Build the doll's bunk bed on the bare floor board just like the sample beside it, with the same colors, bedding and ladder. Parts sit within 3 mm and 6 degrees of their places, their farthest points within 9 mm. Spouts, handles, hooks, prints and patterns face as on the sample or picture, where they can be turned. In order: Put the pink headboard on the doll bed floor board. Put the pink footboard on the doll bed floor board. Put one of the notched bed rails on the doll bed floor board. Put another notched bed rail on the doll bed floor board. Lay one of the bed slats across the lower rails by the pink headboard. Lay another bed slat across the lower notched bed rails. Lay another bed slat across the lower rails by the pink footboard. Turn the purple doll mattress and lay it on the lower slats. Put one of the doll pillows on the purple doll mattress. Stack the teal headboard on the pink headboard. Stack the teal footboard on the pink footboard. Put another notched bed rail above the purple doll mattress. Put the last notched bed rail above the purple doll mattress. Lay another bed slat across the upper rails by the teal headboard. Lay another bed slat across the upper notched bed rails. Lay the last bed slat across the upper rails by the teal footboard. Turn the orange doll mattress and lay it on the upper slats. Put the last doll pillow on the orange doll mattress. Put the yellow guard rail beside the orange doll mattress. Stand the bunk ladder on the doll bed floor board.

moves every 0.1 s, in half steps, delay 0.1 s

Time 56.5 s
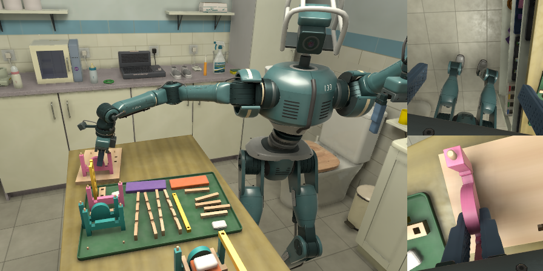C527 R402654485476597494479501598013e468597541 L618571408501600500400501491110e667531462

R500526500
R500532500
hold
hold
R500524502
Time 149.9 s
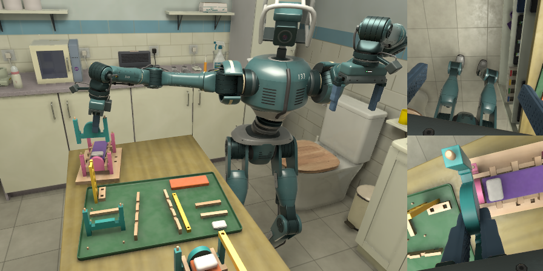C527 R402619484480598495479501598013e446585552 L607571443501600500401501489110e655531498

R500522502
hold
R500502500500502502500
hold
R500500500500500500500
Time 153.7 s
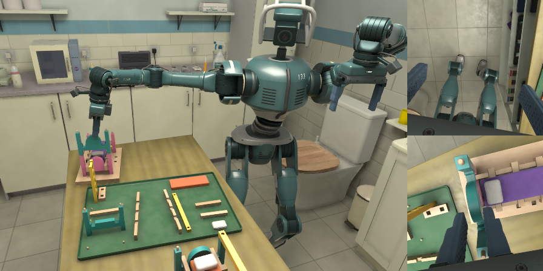C527 R403617483480598494479501598021e446584552 L607571443501600500401501489110e655531498

R529476435
R539496410500498500504
R542514403
R542524403500498500503
R544528403
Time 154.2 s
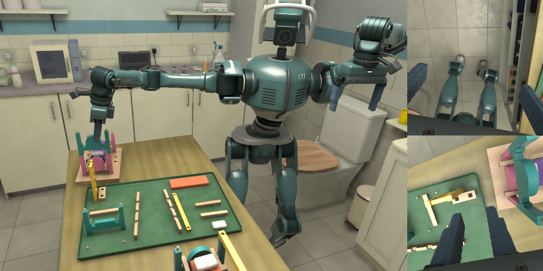C527 R413618461480598494477501597031e446582533 L607571442501600500401501489110e655531498

R544528403500498500503
R544528403500496500500
R542526405500496500503
R542526403
R540528405498498500503
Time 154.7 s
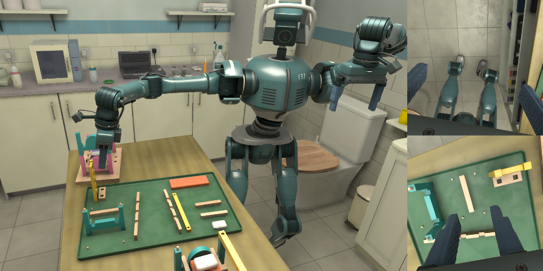C527 R426626431481598494475501597040e451583509 L607571442501600500401501489110e655531498

R541534409e543500415 Le500500502
R536540421500498502500
R528546437
R517548459
R507538480
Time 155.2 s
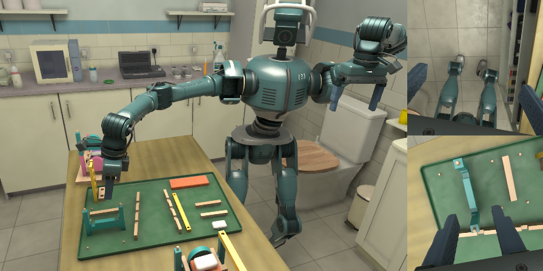C527 R434638414480598495474500596040e463585490 L607571442501600500401501489110e655531498

R503522495498498500503
R500508500
hold
hold
hold
hold
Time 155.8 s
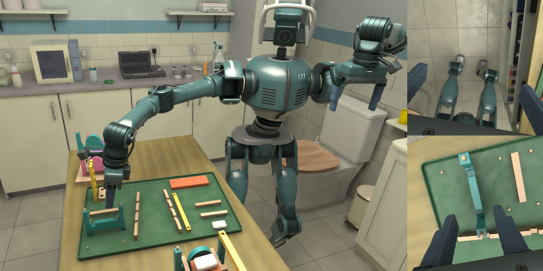C527 R434640414480598494473501596043e463586490 L607571442501600500401501489110e655531498

hold
R500510500500500498480
R500524502
R500540502
R500552500
R500558500
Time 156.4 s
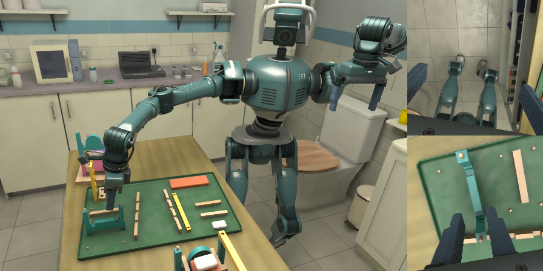C527 R434648414481598493473501596023e463589490 L607571442501600500401501489110e655531498

R500558500
R500550500
R500540500
R500528500
R500520500
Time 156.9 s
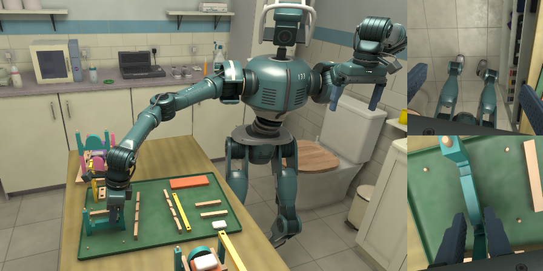C527 R434660414481598493473501596023e465594489 L607571442501600500401501489110e655531498

R500510500
hold
hold
R500500500500500500477
hold
hold
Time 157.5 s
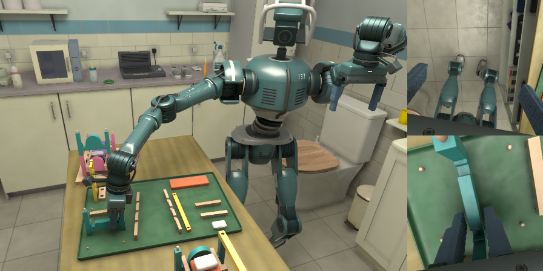C527 R434662414481598493473501596018e465595488 L607571442501600500401501489110e655531498

hold
R500498500
R500488500
R500476500
R500456500
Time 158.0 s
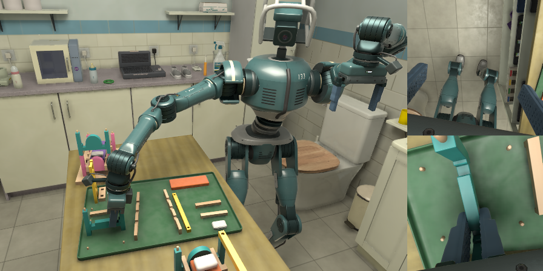C527 R434660414481598493473501596013e465594489 L607571442501600500401501489110e655531498

R500438500
R500416500
R500402500
R500394500
R502394501
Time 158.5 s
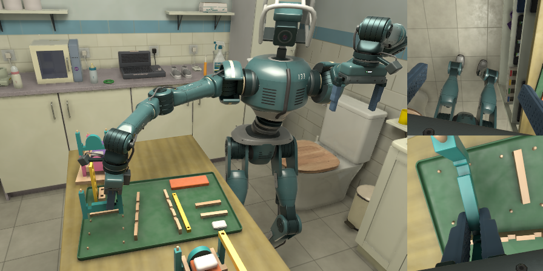C527 R434636414481598493473501596013e463585490 L607571442501600500401501489110e655531498

R501394504
R499398513
R499406537502502500500
R497422563
R494450584
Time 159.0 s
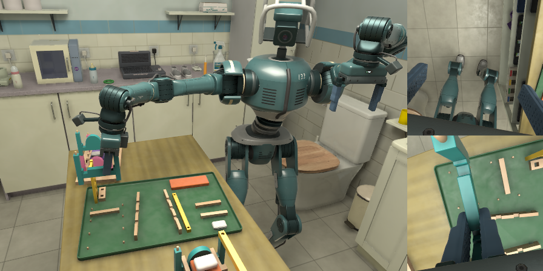C527 R434609422481598494473501596013e459576496 L607571442501600500401501489110e655531498

R494476598500502500500
R494494609
R492504609
R488506610502502500500
R483506607
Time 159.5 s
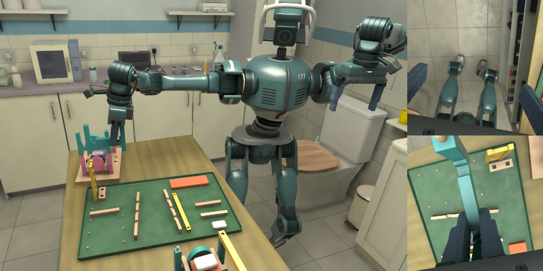C527 R431606451480598494475501597013e447581523 L607571442501600500401501489110e655531498

R479506606
R475508607501502498500e495524594 Le500500500
R472508604e500520591
R467506599500502500500e507504593
R461504600e514486598 Le500498502
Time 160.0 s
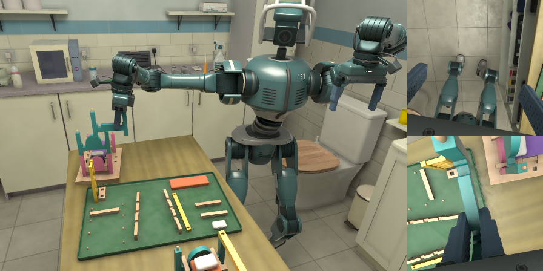C527 R425608477480598494476501597013e446585550 L607571442501600500401501489110e655531498

R456504597500502500500e521472594 Le501498504
R450504597e529462592
R449502593e532452579 Le501502498
R445502592502502500500e530462565
R444506588
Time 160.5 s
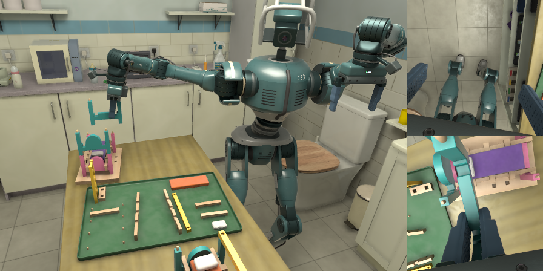C527 R412608504480598495477501597013e454575573 L607571442501600500401501489110e655531498

R443516584500502500500
R445524578
R454544563500502502500
R466560547
R480558528e505524511
